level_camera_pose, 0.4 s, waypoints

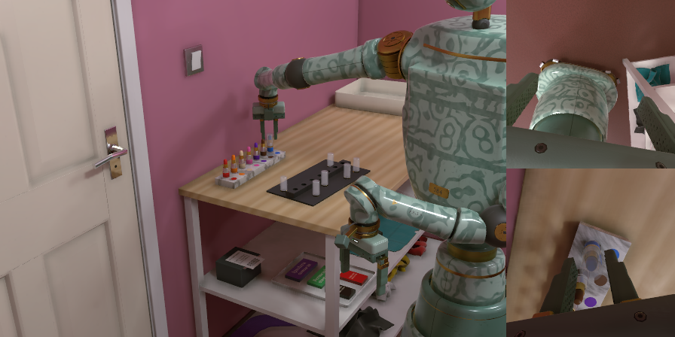R 29 718 2056, 0 100 8, 100 0 -1, 31. L 222 784 1222, 0 100 0, -55 0 84, 110. Base. Camera 801, -2 38 93, 100 4 0
R507679764500600508600500499031 L556696555500600500445500584110 B500500500

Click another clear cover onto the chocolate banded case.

R514663759500600508600500499031
